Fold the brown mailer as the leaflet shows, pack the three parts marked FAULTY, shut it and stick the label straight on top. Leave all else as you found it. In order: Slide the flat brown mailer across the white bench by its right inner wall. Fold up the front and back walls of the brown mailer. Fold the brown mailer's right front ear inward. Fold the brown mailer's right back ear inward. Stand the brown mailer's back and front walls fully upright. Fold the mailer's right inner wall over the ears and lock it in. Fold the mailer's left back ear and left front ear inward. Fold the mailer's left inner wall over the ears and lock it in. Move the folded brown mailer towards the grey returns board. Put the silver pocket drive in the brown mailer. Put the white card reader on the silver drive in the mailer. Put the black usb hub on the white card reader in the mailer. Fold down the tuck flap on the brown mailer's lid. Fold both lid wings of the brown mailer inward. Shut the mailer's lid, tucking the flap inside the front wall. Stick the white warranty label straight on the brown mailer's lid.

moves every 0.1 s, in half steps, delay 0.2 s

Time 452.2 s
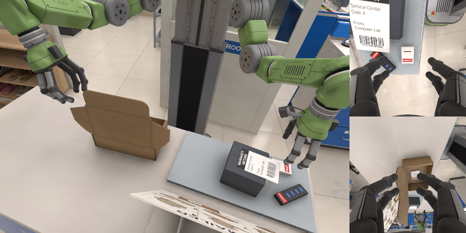C543 R434597374538591487534499594040t518472646i518528646m482528647r482472647e452558444 L598618346500600500534500594086t518551647i518449647m482449647r482551647e580583416

L501498503500524500500t500487500i500511500m500511500r500489500
L501498503500536500500i500512500m500512500r500488500
L501498503500540500500i500505500m500505500r500495500
L501500503500540500500t500497500i500505500m500505500r500495500
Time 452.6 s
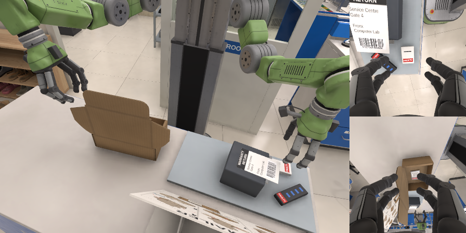C543 R434597373538591487534499594040t518472646i518528646m482528647r482472647e452558444 L599619346500600500545500589069t518542647i518456647m482456647r482544647e580582417

L501498503500540500500i500505500m500505500r500495500
L501498503500540500500t500493499i500512499m500512499r500488499
L501498503500540500500t500498500i500502500m500502500r500498500
L502498501500540500500t500501500i500498500m500498500r500502500
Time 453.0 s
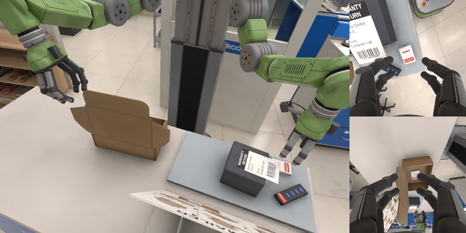C543 R434597374538591487534499594040t518472646i518528646m482528647r482472647e452558444 L599619346500600500569500573058t518537647i518463647m482463647r482537647e580581417

L502498501500540500500
L501498503500540500500
L501500503500540500500
L501498503500540500500
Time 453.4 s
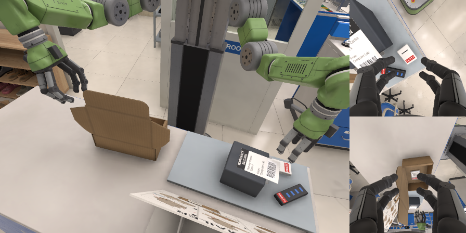C543 R434597373538591487534499594040t518472646i518528646m482528647r482472647e452558444 L599618346500600500589500546056t518536646i518464646m482464647r482536647e580580417

L501498503500540500500
L499498502500540500500
L499500502500540500500
L502498501498540499500
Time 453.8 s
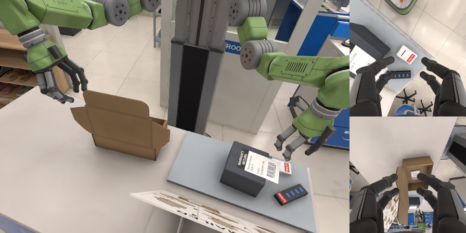C543 R434597373538591487534499594040t518472646i518528646m482528647r482472647e452558444 L599619346500600500598500519057t518536646i518464646m482463647r482537646e580579417

L502498501500540500500
L501498503500538500500
L501498503500540500500
L501500503500540500500
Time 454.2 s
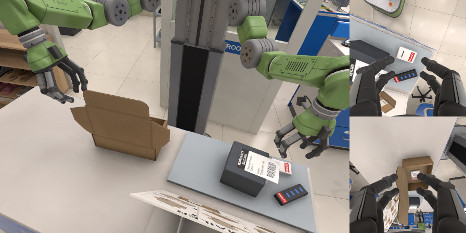C543 R434597373538591487534499594040t518472646i518528646m482528647r482472647e452558444 L599618346500600500600500490057t518536646i518464646m482463647r482537646e580578417

L502498501500540500500
L502498501500540500500
L501498503500540500500
L501498503499538502500
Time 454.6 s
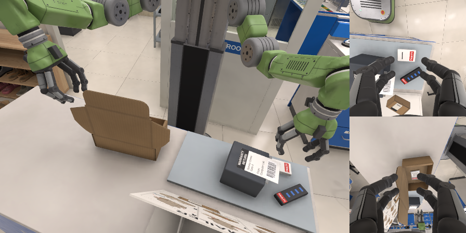C543 R434597373538591487534499594040t518472646i518528646m482528647r482472647e452558444 L599619346500600500594500465057t518536646i518464646m482463647r482537646e580577418

L501498503499538502500
L501498503500540500500
L501498503498540499500
L502498501498540499500
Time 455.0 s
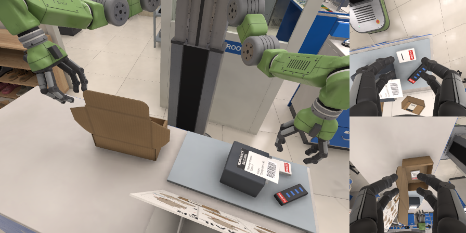C543 R434597373538591487534499594040t518472646i518528646m482528647r482472647e452558444 L600618346500600500580500440057t518536646i518464646m482463647r482537646e580575418

L502498501500540500500
L501500503500540500500
L501498503500540500500
L501500503500538500500
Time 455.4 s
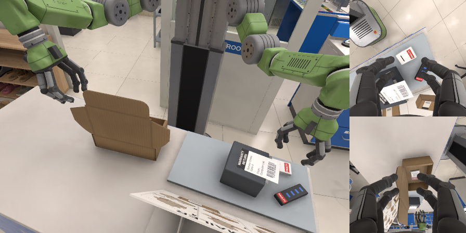C543 R434597373538591487534499594040t518472646i518528646m482528647r482472647e452558444 L600618346500600500556500417057t518536646i518464646m482463647r482537646e580574418

L502498501500538500500
L502498501500540500500
L501498503500540500500
L501498503500540500500
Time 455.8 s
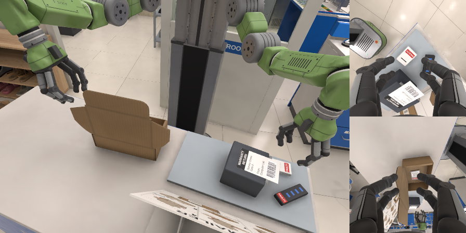C543 R434597373538591487534499594040t518472646i518528646m482528647r482472647e452558444 L600618346500600500530500405057t518536646i518464646m482463647r482537646e580573418

L501498503500540500500
L501498503500540500500
L502498501500540500500
L502500501500540500500
